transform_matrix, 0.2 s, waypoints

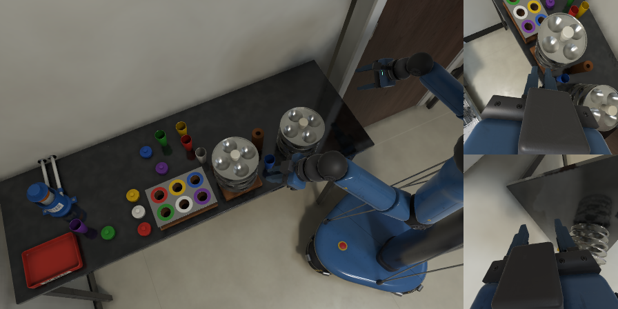R 464 -133 187, 62 13 -77, -70 53 -47, 55. L 425 403 246, 57 31 -76, 51 -86 4, 14. Base. Camera 212 750 1234, 32 -28 -90, -70 -71 -3
right matrix: -0.351 -0.701 0.621 0.464 -0.836 0.533 0.129 -0.133 -0.421 -0.474 -0.773 0.187; gripper: 0.055
left matrix: 0.642 0.514 0.570 0.425 0.414 -0.857 0.307 0.403 0.646 0.039 -0.762 0.246; gripper: 0.014
base: 0.000 0.000 0.000

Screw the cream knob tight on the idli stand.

right matrix: -0.354 -0.692 0.629 0.464 -0.833 0.540 0.125 -0.138 -0.426 -0.480 -0.767 0.186
left matrix: 0.642 0.514 0.569 0.425 0.414 -0.857 0.307 0.404 0.646 0.038 -0.763 0.246
